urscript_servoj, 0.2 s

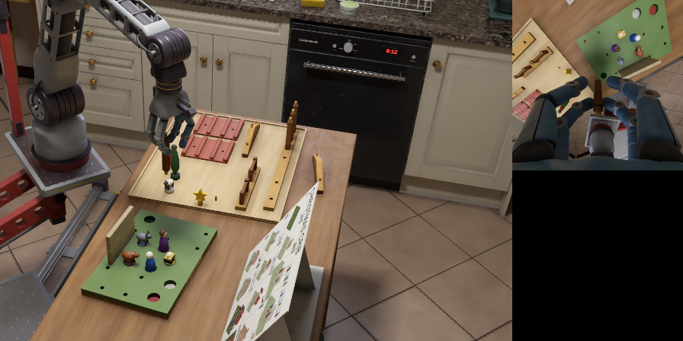R joints 78 13 91 1 76 91, 402 -493 286, 1 1 -100, -98 -20 -1, 26, tips 18 -21 147, 18 21 146, -18 13 145, -18 -13 145. Torso joints 383. Base. Camera -267 -1791 1253, 47 66 -58, 83 -55 5
servoj([1.3557, 0.2190, 1.5924, 0.0095, 1.3341, 1.5869])
rq_move(203)
set_thumb([0.018, -0.021, 0.147])
set_index([0.018, 0.021, 0.146])
set_middle([-0.018, 0.013, 0.145])
set_ring([-0.018, -0.013, 0.145])
set_torso([0.383])
set_base([0.000, 0.000, 0.0000])

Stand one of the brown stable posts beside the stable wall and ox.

servoj([1.4933, 0.2424, 1.5657, 0.0003, 1.3332, 1.7940])
rq_move(202)
set_thumb([0.018, -0.021, 0.146])
set_middle([-0.018, 0.002, 0.140])
set_ring([-0.018, -0.001, 0.140])
set_base([0.000, 0.000, -0.0001])
